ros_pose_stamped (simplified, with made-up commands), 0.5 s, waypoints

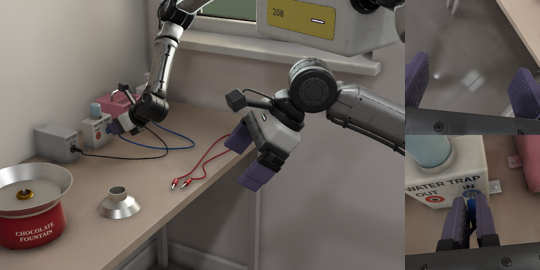R 263 -581 58, 31 -78 -54, -93 -37 0, 12. L 478 261 333, 46 -40 -79, -46 -87 17, 94. Base. Camera 1053 905 769, -55 -73 -41, -79 61 -2
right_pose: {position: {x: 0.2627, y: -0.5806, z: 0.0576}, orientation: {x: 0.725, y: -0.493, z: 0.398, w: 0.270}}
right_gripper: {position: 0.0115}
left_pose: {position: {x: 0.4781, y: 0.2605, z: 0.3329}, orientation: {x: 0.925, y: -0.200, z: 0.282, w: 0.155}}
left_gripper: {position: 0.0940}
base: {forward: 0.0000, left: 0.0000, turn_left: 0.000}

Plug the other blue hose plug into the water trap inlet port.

right_pose: {position: {x: 0.2704, y: -0.5974, z: 0.0638}, orientation: {x: 0.717, y: -0.490, z: 0.409, w: 0.279}}
right_gripper: {position: 0.0000}
left_pose: {position: {x: 0.4805, y: 0.2549, z: 0.3327}, orientation: {x: 0.925, y: -0.200, z: 0.284, w: 0.158}}
base: {forward: 0.0000, left: -0.0001, turn_left: 0.000}
